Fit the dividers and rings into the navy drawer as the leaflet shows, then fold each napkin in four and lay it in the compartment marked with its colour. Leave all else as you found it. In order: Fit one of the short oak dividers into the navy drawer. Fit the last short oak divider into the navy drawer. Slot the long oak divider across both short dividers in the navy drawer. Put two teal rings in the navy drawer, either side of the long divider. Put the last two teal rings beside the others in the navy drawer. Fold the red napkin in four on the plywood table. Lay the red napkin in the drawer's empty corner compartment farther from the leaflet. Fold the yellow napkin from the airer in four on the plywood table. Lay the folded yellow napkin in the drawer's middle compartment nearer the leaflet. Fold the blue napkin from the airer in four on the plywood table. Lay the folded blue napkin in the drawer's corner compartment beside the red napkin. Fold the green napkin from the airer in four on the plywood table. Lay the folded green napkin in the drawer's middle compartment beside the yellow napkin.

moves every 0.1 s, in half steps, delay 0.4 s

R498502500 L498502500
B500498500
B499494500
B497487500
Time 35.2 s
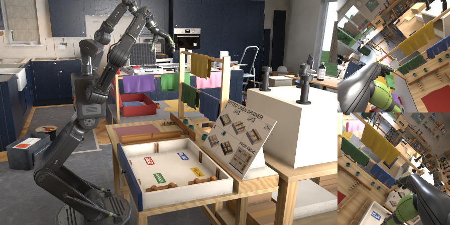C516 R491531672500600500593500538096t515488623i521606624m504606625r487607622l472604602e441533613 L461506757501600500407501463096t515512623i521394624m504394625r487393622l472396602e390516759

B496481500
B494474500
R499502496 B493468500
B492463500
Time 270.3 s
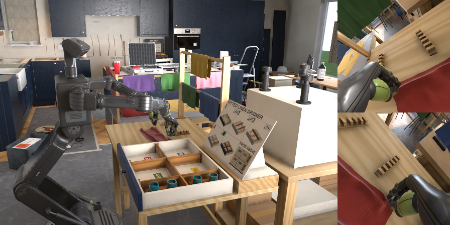C516 R502666701487599492585515550006t514536624i526557627m504557626r490542557l478541552e469594620 L475663748500600500413500450005t516462624i526442627m505443626r490458560l479459554e392597778

R491512495505508489500m501501500r500500502l500500502 L498516502500508500500r500500502
R493510497505506491500t500500501r500500502 L498514502m501500500r500500502
R495506497t501501501r500500502 L498508500500502500500t499499501i500501500
Lr500501501
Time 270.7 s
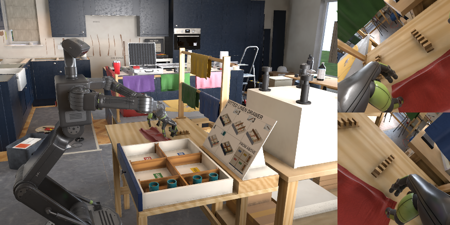C516 R500667700496600498591504542038t514520624i524573626m506574626r490540563l478539558e469595617 L476666750500600500409500458047t516484624i524422626m505422626r490459564l479461559e390598779

Ri500499500
hold
L500500500
hold
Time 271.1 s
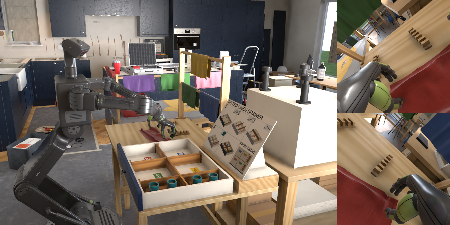C516 R500669699500600500592500540037t515521624i524573625m506574625r490540566l478539560e469596616 L476668750500600500408500460046t515484625i524423626m506422626r490460566l479461560e389599780

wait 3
R498510498 L498510498
R498518498 L498518498
R498522498e499506508 L498522498
R500520500 L498520500
R500514500 L498516500
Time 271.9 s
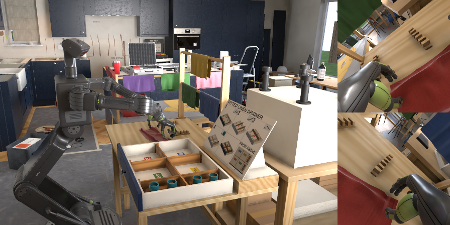C516 R500669699500600500592500540037t515521624i524572625m506574625r490540566l478539560e469597616 L476669750500600500408500460046t515483625i524423626m506422626r490460566l479461560e389599779

R498510498 L500510498
hold
hold
Lt501500500
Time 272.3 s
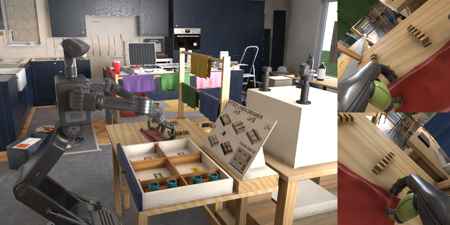C516 R500673699500600500592500540037t515521624i524572625m506573625r490540566l478539560e469598617 L476673751500600500408500460046t515483625i524423626m506422626r490460566l479461560e390601779

hold
Rt500504500i500495500m500495500 Lt501495500i500506500m500506500
R498504500501500496500 L498506498502500498500
Rt500505500i500495500m500495500 L496506499503500495500i500506500m500506500
R498506498501500496500t500505500i500495500m500495500 L496506499501500496500t501495500i500506500m500506500
R500506498t500505500i500495500m500495500 Lt501495500i500506500m500506500e500496502
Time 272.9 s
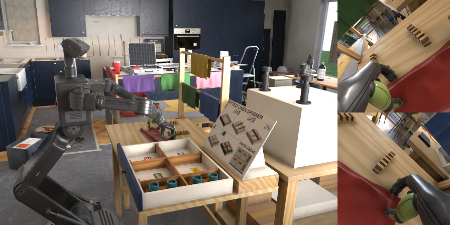C516 R500673699500600500592500540035t515522624i524571625m506572625r490540566l478539560e469598617 L476673750500600500408500460045t514484624i524424626m506423626r490460566l479461560e390601779

Rt500505500i500495500m500495500 Lt501495500i500507500m500506500
Rt501505500i500495500m500495500 Lt501494500i500507500m500506500
Rt501505500i500495500m500495500 Lt501494500i500507500m500506500
Rt500506500i500494500m500494500 Lt500494500i500507500m500506500
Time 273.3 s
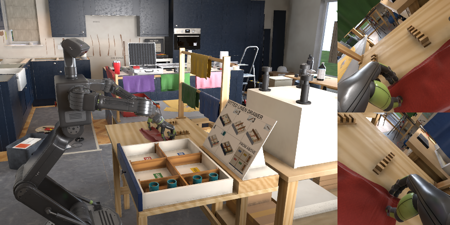C516 R499673700502600501592497540024t514526625i524564625m506565626r490540566l478539560e469599617 L476672750502600501408502460033t514480625i524433626m506432626r490460566l479461560e390601779

Rt500506500i500494500m500494500 Lt500493499i500507499m500506499
Rt500507500i500494500m500494500 Lt500493499i500507499m500506499
Rt500507499i500493499m500494499 Lt500493500i500506500m500506500
Rt500508499i499493499m500494499 Li500505500
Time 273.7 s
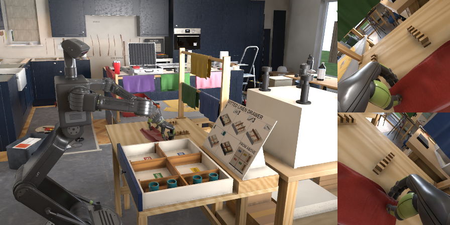C516 R499673700502600501592497540014t515530625i524558626m506559626r490540566l478539560e469599617 L476672750502600501408502460021t515476625i524441626m506439626r490460566l479461560e390600779

Rt500508499i499494499m500494499 Lt500495500i499506499m500505500
Rt500502500i499495499m500494500 Lt501492499m500507499
Rt500505499i500498499m500498499 Lt501491499m500507499
Rt502518494i498493497m499492495r500500498l501500499 Lt501490498i499503499m500505498
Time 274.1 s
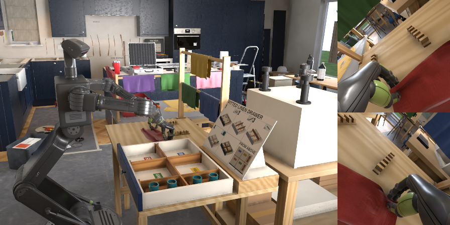C516 R500673700502600501592497540002t515535625i524551626m506553626r490540566l478539560e469599617 L476672750502600501408502460009t514470625i524448626m506445626r490460566l479461560e390600779

Rt503531487i496487494m498486491r500500497l501500497 Lt502478493i497510496m499511494r500499498l500500498
Rt505538481i494483492m498482489 Lt504466485i495516492m498517489r500500497
Ri493484493r500500497l501500497 Lt505463483i494517492m497518489r500500497l501500497
Ri492486493r500500497l501500497 Lr500500497
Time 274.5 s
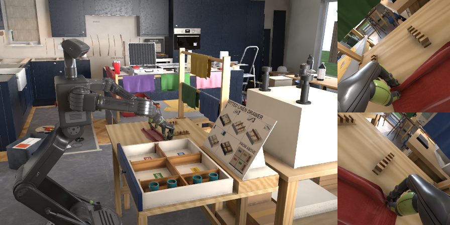C516 R500673700503600501592497540000t515536625i524549625m507552626r490540565l479539559e469599617 L476672750503600501408503460003t515468625i524452625m507448627r490460566l479461560e390600779

Ri494485493r500500497 Lr500500497l501499497
Rr500500497l500500498 Lr500500497
Rr500500497l500500498 Lt506463483r500500497l500500498
Rl500501498 Lm498516490r500500497l500500498
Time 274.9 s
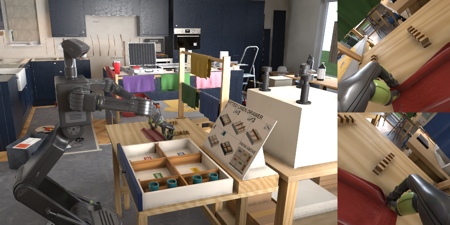C516 R500673700503600502592497540000t514537625i524547625m506551626r490540562l479539556e469599617 L476672750503600501408503460000t514466625i523453625m506451625r490460563l479461557e390601779

R499506496r499501498 L496506501l500500498
R499496496l500501499 L496498501r499499498l500499498
R497486494l500501499 L496488501
R497480494r500501499 L496480501l500499499
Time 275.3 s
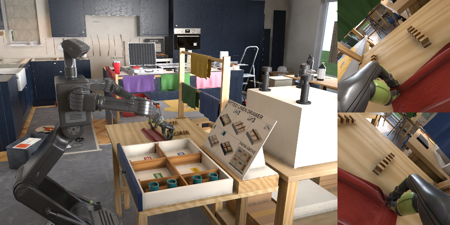C516 R500673700503600502592497540000t514537625i524547625m506551626r491540558l479540553e469599617 L476672750503600501408503460000t514466625i523453625m506451625r491460559l479461553e390601779

R495478497m499485491l500501499e502482500 L496476501r500499499l500499499
R495476497r500502499e502480500 L496476501
R498476498e502482498 L498476500r500499499l500499499
R497478496 L498478498r500498499
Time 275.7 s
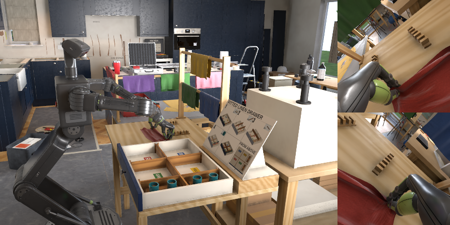C516 R499670699502600501592497540000t515537625i524547625m505549625r490541557l479541552e469598616 L476670750502600501408502460000t513465625i523453624m506452625r490459557l479460552e389599780

R497478496 L498478498
R496480499 L498480498
R496484499 L498484498
R498492498 L498492500
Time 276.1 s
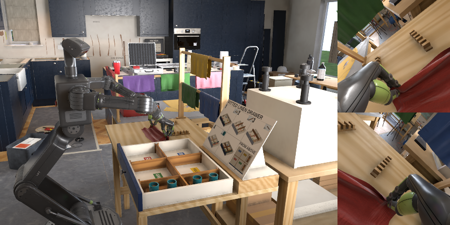C516 R499665699502600501592497540000t515537625i524547625m506549625r490542556l478542551e470594615 L475665750502600501408502460000t513465625i523453624m506452625r490458556l478458551e389596780

L498498500
hold
hold
R491492495 L492494497
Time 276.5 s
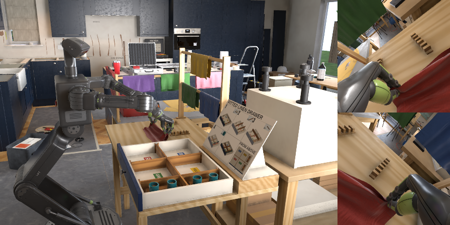C516 R498662699503600501592497540000t515537625i524547625m506549625r490542556l478542551e470592615 L475661750502600501408502460000t513465625i523453624m506452625r490457556l478458551e388595781

R483484492500502500500 L485484496500502500500
R477476491 L479474493
R472472490500504500500 L475470492500504500500
R470468488 L473470492
R468468488498502502500e501474492 L473470494500504502500e489490506
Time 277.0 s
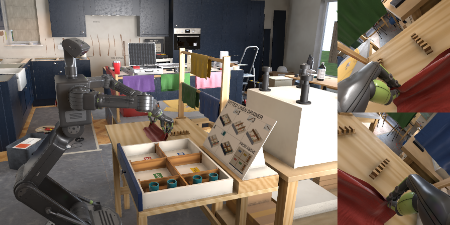C516 R497660698502600501592497539000t515537625i524547625m506549625r490542556l478542551e470591614 L474660750502600501408502461000t513465625i523453624m506452625r490457556l478458551e387594782

R470468488498502502500e501472494 L473468492e483480510
R470470488500504500500 L473468492500504500500
R470468488500504500500 L475468492
R468472488 L473474492500502502500
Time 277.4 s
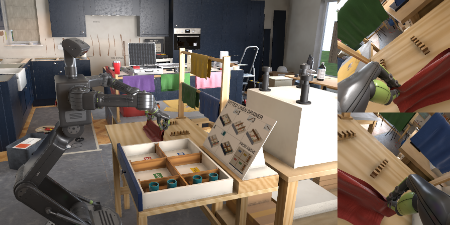C516 R491653696502600501593498537000t515537625i524547625m506549625r490542556l478542551e470587612 L469653748502600501407502463000t513465625i523453624m506452625r490457556l478458551e383591784

R466472489500502500500 L473472492500502502500
R466476487500502500500 L473474492498504500500
R466476487500502500500 L470476490
R464478487500502500500 L470476490500502500500
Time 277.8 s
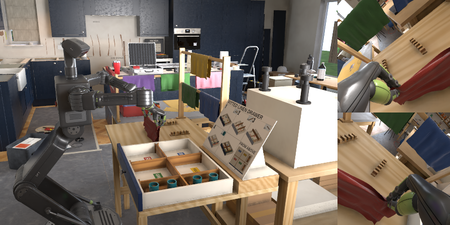C516 R483646694502600501594498535000t515537625i524547625m506549625r490542556l478542551e470583610 L462645746502600501406502465000t513465625i523453624m506452625r490457556l478458551e379588786

R462478485498504500500e498476500 L470478490
R464478485 L472478490500504502500
R468482488 L475480492
R472486490500502502500 L479486493500502500500
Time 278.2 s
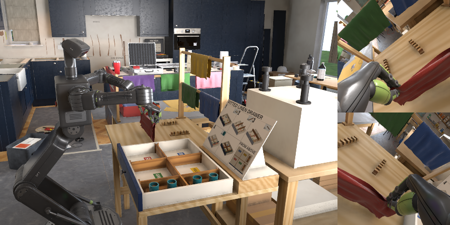C516 R477641692502600501594498534000t515537625i524547625m506549625r490542556l478542551e470581608 L457640745502600500406502466000t513465625i523453624m506452625r490457556l478458551e375586787

R479488493 L483490494
R483490494 L487490496
R489496495 L493494497
hold
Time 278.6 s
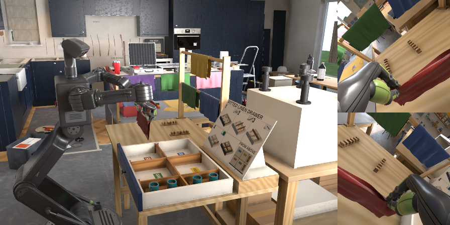C516 R470637689502600501595498532000t515537625i524547625m506549625r490542556l478542551e469577608 L452636743502600500405502468000t513465625i523453624m506452625r490457556l478458551e371584788

hold
hold
hold
hold
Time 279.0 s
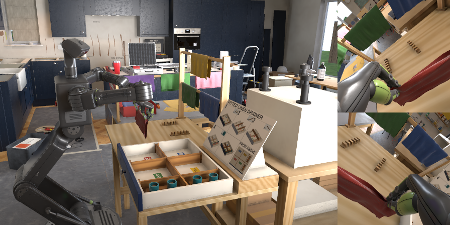C516 R468635688501600501595498531000t515537625i524547625m506549625r490542556l478542551e469576609 L450635742502600500405502468000t513465625i523453624m506452625r490457556l478458551e370584788

hold
hold
hold
R502504488 L501504490
R505508477 L503508477
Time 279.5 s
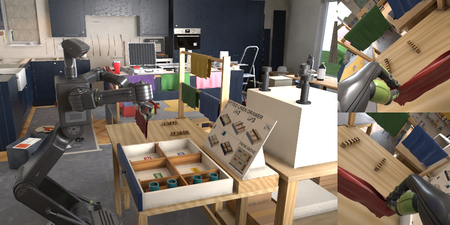C516 R468635688501600500595499531000t515537625i524547625m506549625r490542556l478542551e469576608 L450635742502600500405502468000t513465625i523453624m506452625r490457556l478458551e370584788

R508512469 L508510469e531496490
R509512466 L509510466
R509512464 L509510466
R509512464 L509512466
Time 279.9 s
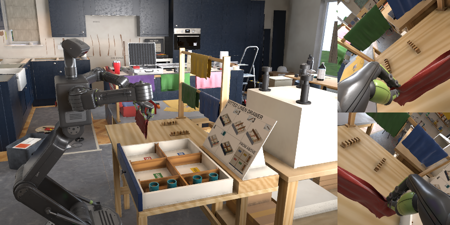C516 R469636687501600500595499531000t515537625i524547625m506549625r490542556l478542551e469577606 L451635741502600500405502468000t513465625i523453624m506452625r490457556l478458551e372584788

R509512466 L510512468
R509512466e493500465 L510514468
R512514468e493500465 L510516470
R514516472 L510516472
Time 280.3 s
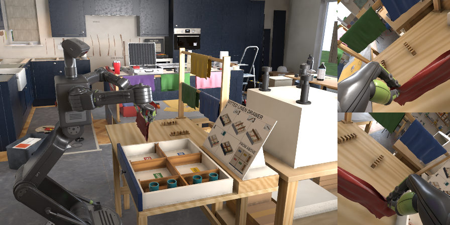C516 R471638680501600501595499531000t515537625i524547625m506549625r490542556l478542551e469579598 L453637734502600500405502468000t513465625i523453624m506452625r490457556l478458551e380584785

R515522478 L515520480
R518526483 L516526486500502502500
R519526493498500502500 L520528495
R522526499 L520526501498500502500
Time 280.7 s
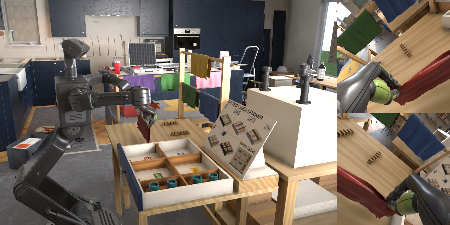C516 R473640674501600501595499532000t515537625i524547625m506549625r490542556l478542551e467580591 L456640728502600500405502468000t513465625i523453624m506452625r490457556l478458551e387585782

R523528505499500504500 L521528507499500504500
R523528505499500504500 L523528507499500506500e511502494
R523526507499500504500 L523528509499500504500
R525526507499500504500 L523526509499500504500
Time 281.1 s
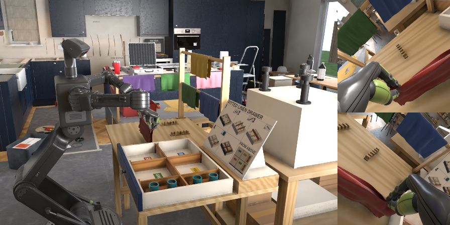C516 R478646671500600500595500532000t515537625i524547625m506549625r490542556l478542551e467583589 L460646725500600500405500469000t513465625i523453624m506452625r490457556l478458551e391588780

R523528507499500506500 L524526511499500504500
R523526509499500506500 L524526511499500504500
R523526509499500504500 L524526511499500506500
R525526508499500504500 L523526509499500506500
